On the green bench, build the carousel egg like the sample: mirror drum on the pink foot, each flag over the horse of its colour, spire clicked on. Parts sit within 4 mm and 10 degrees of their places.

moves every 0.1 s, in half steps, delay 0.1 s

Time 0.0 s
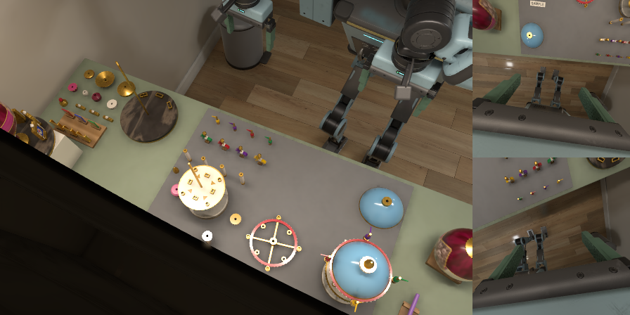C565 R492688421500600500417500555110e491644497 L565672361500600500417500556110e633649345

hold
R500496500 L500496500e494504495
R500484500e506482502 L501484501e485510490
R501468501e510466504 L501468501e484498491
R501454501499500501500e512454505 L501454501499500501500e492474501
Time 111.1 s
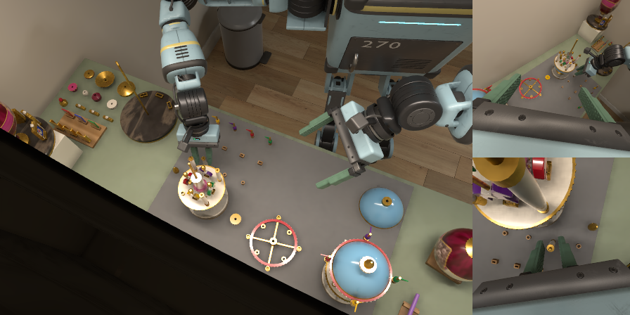C565 R454749362499594466400501506020e446670453 L522675330425564485480500598110e640647342

hold
R500488500
R501466501500500500496
R502440504500496500504e503502524
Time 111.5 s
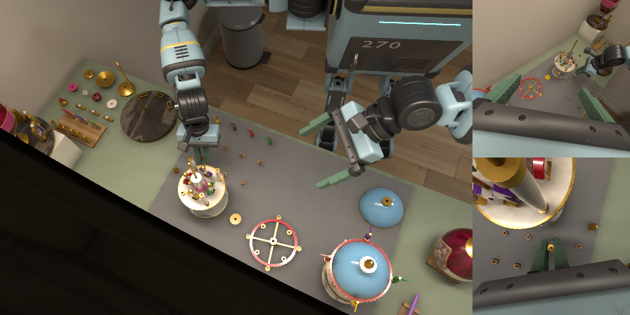C565 R454747362499594466400501506011e446670454 L522675330425564485480500598110e640647342

R502416513500490500500e505506537
R501396523500478500500e511504542
R500380530500464500500e511504542
R502378528500454500500e507506525
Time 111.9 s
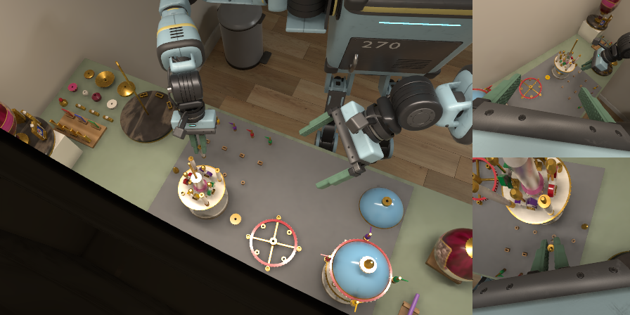C565 R454730364501594465400500498011e447671460 L522674330424564485480500598110e640647342

R500372518500452500500
R491384486501452499500
R479410442501450499500
R471442400500450500500
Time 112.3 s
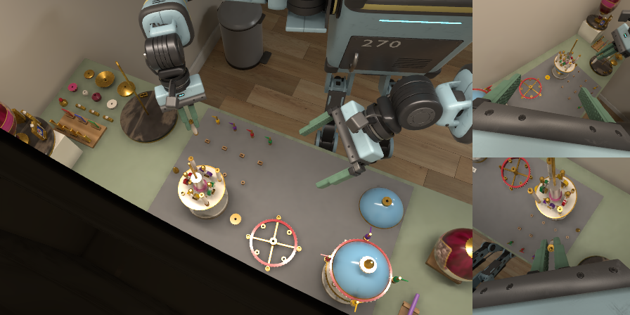C565 R453704368512594468407500464011e447670460 L522675331425564485480500598110e640647342

R470476380500452500500
R470506377500452500500
R470528383499454501500
R476554412497460503500
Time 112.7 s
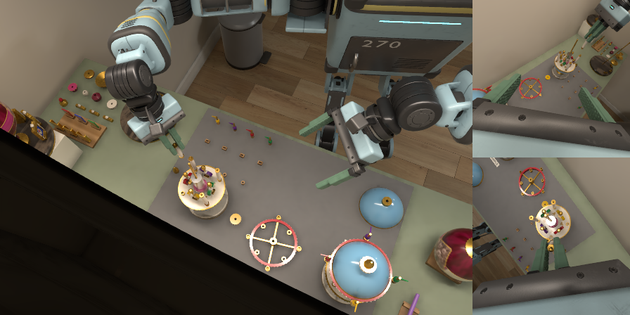C565 R447697344524594476426501433011e445663432 L522675330425564485480500598110e640647342

R489578455497472503500
R495580488499484501500
R497566500499492501500
R499542501
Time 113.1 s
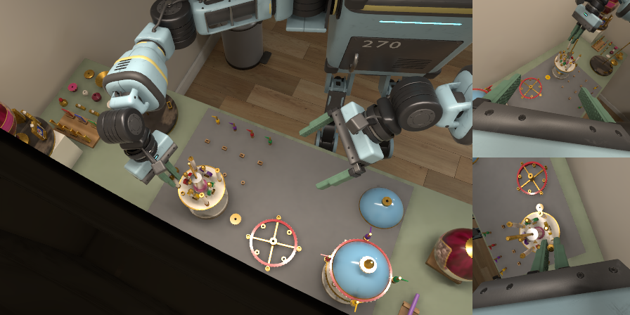C565 R444711332528594481443500418011e448665418 L522675330425564485480500598110e640647342

R500518500500500500500
hold
hold
hold
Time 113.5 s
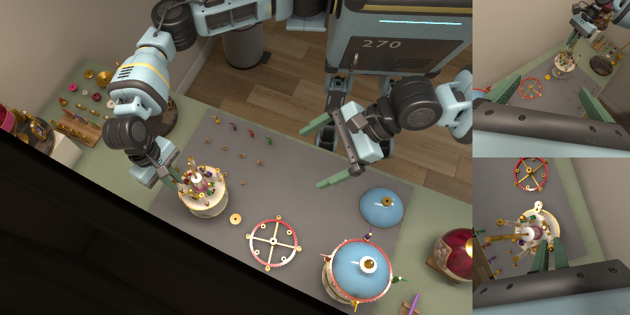C565 R444716332529594481444500417011e448667418 L522675330425564485480500598110e640647342

R500502500
R500504500499500501500
R499508501
R497510500
R499512499
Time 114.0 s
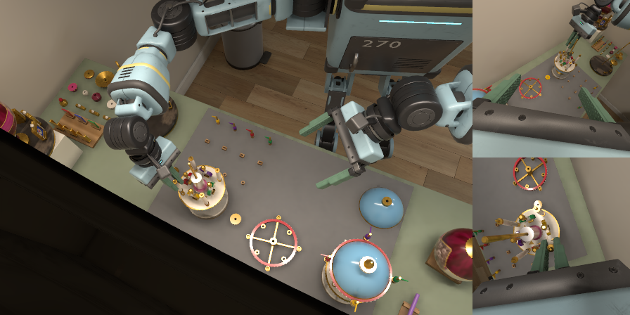C565 R444717332528594480445499417011e447667418 L522675330425564485480500598110e640647342

R500512500
R500510500
R500510500
R500510500e500496503
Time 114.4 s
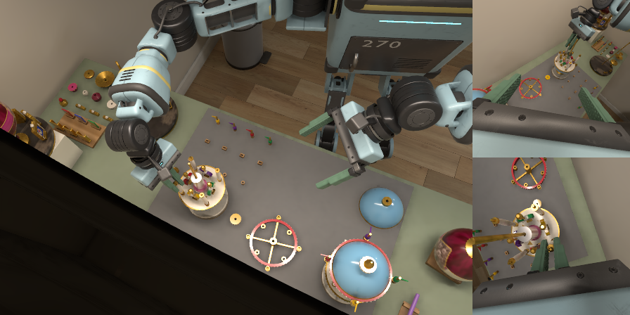C565 R444720332528594480444499417011e447668418 L522675330425564485480500598110e640647342

R500510500
R500508500
hold
hold
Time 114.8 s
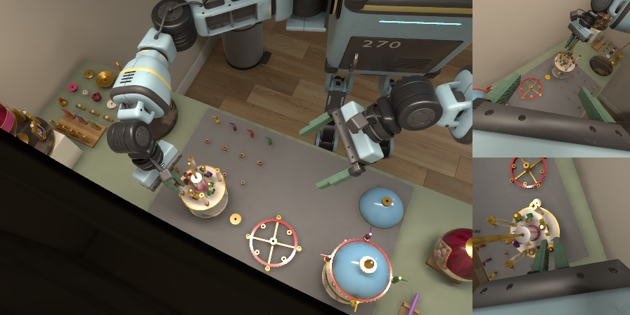C565 R444722332528594480444499417011e447668418 L522675330425564485480500598110e640647342

hold
R499500501500500500510
R499500501500500500503
hold
hold
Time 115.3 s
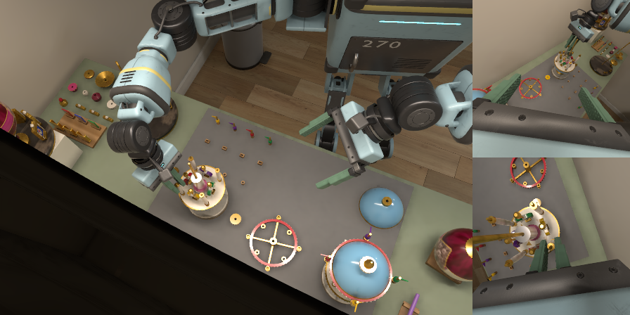C565 R444722332528594480444499417014e447668419 L522675330425564485480500598110e640647342

hold
hold
hold
R500500500500500500514
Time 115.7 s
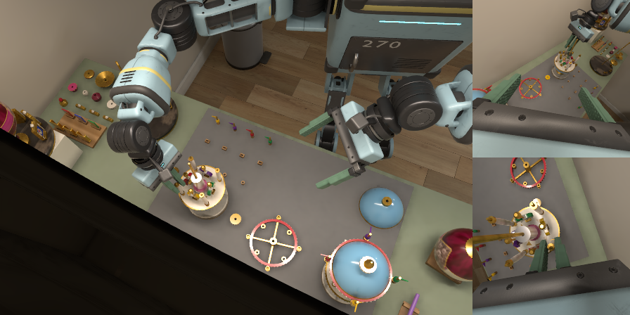C565 R444722332528594480444499417014e447668419 L522675330425564485480500598110e640647342

hold
hold
hold
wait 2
R497480503500500500503
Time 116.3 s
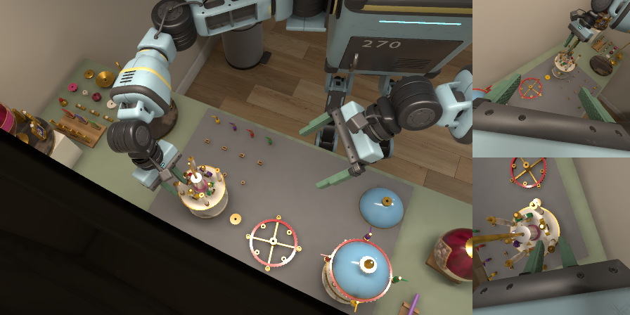C565 R444722332528594480444499417028e447668418 L522675330425564485480500598110e640647342

R495456503501500499500
R492428506503500500500
R492410506503500503500
R492390506506500508500
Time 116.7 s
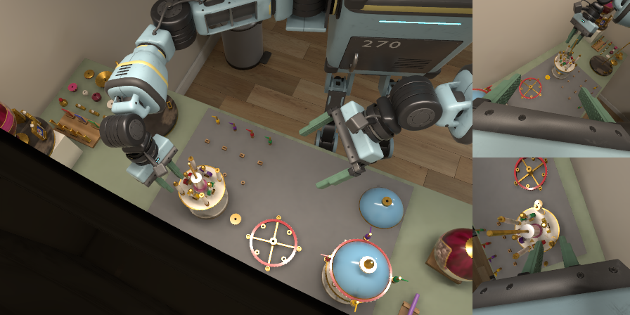C565 R443713333528594481444500417031e447666418 L522675330425564485480500598110e640647342

R496382504509500511500e511454475
R514384496509500514500
R532404485511500515500
R558470471511500515500
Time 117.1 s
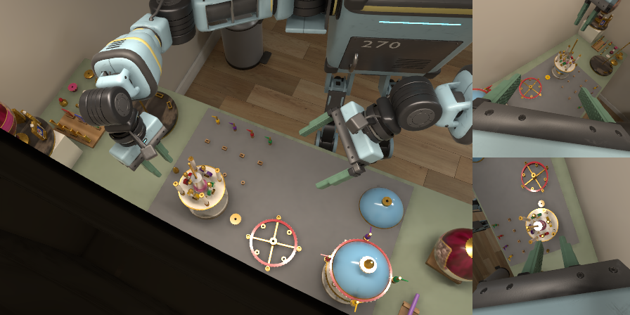C565 R443688334521597486444500417031e449657414 L522675330425564485480500598110e640647342

R577542461511500515500
R580584458511500515500
R575594460509500514500e515516462
R573598463509500514500e519516458
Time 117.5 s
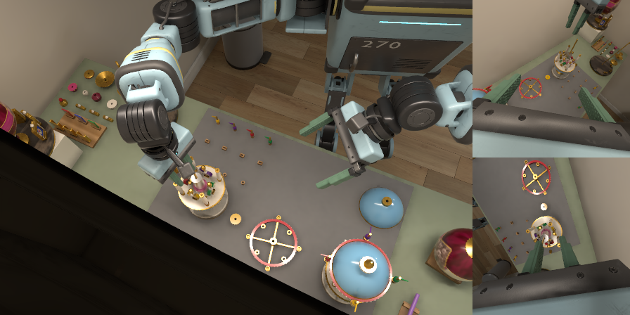C565 R457692326509599494444500417031e453656405 L522675330425564485480500598110e640647342

R571596464508500512500e523520453
R573598463506500508500e527526449
R574596461503500505500
R574598461
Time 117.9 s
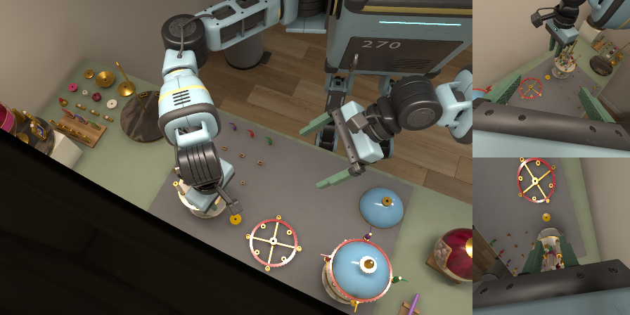C565 R475716318500600500444500417031e460662392 L522675330425564485480500598110e640647342

R574596461
R573596463
R569592465e545536452
R562580469
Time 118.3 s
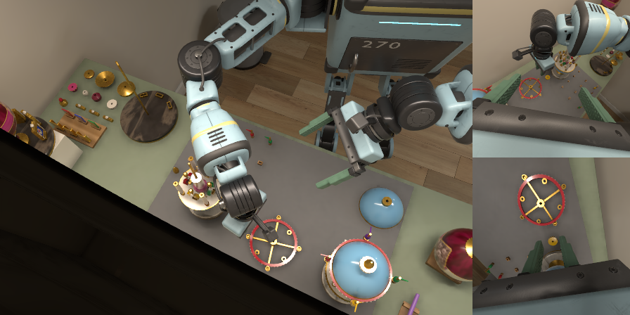C565 R491737310500600500444500417031e469671381 L522675330425564485480500598110e640647342

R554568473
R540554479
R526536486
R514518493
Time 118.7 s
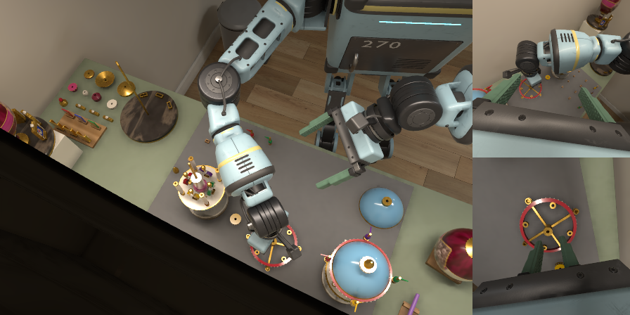C565 R501750305500600500444500417031e475676375 L522675330425564485480500598110e640647342

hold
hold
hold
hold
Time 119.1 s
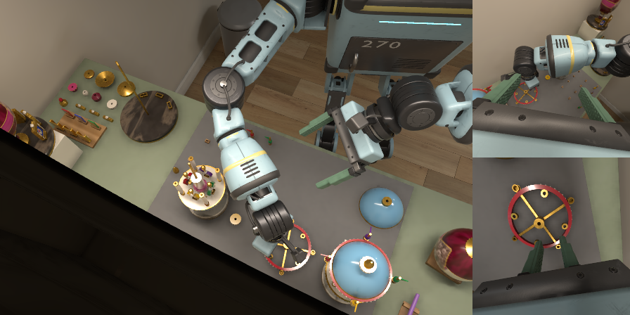C565 R503752304500600500444500417031e477678374 L522675330425564485480500598110e640647342

R518500495495480493511
R536500489493460486500
R545500489492448482500
R546500490492444479500e505508497
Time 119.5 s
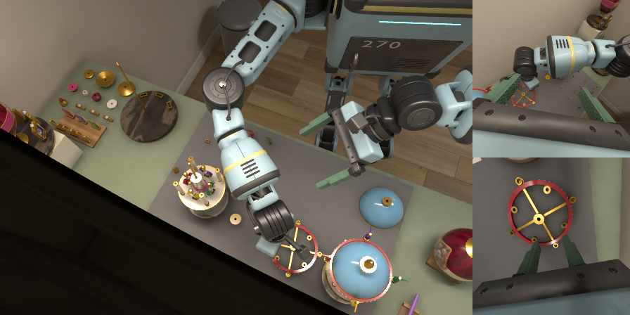C565 R507752303505600498457500410042e477679374 L522675330425564485480500598110e640647342

R545500492494452479500
R538498493498464485500
R522500496499480492500
R507500498
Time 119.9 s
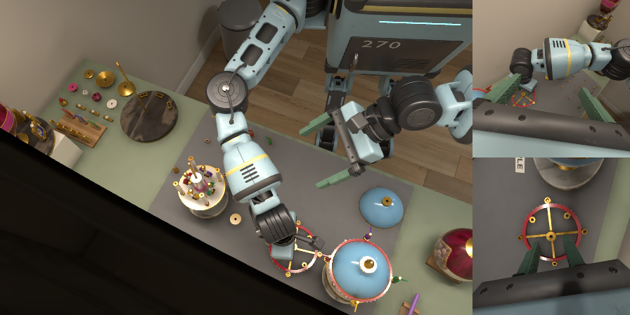C565 R516752301520598498491500400042e479681373 L522675330425564485480500598110e640647342

hold
hold
R501516499
R501534499
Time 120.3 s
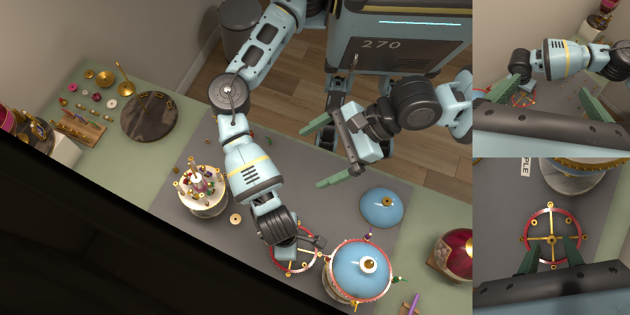C565 R517753301521598499493500400042e480682372 L522675330425564485480500598110e640647342

R501538499
R500530500
R500516500
R500506500499500501500
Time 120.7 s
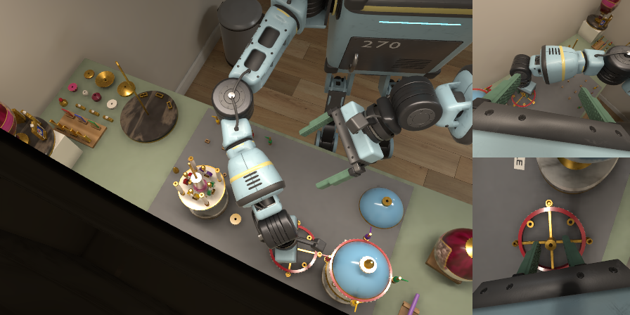C565 R517760301521598499493500400042e482685372 L522675330425564485480500598110e640647342

hold
hold
R500500500500500500471
hold
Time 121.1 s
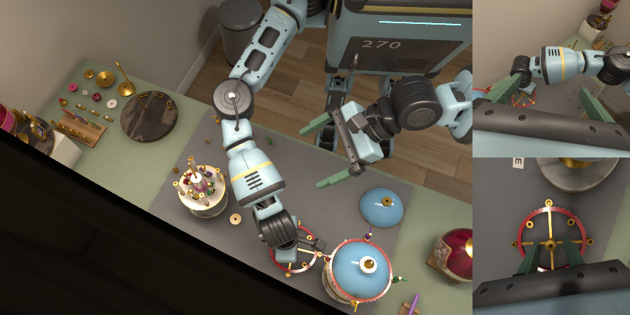C565 R518760301521598498493500400042e482685372 L522675330425564485480500598110e640647342

hold
hold
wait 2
R499496501
R496478502
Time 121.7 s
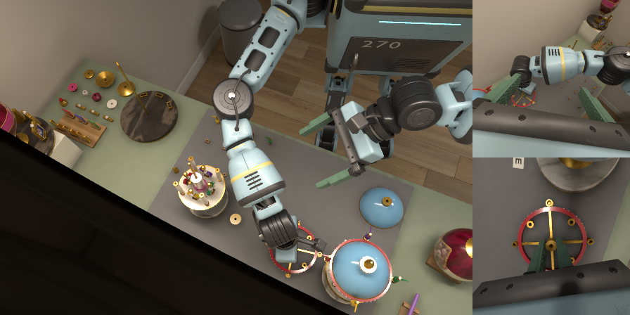C565 R518760301521598498493500400019e482685372 L522675330425564485480500598110e640647342

R492454503500502500500
R484428510500506500500e470458513
R473408519500512500500e458448524
R460392524501522499500e450446536
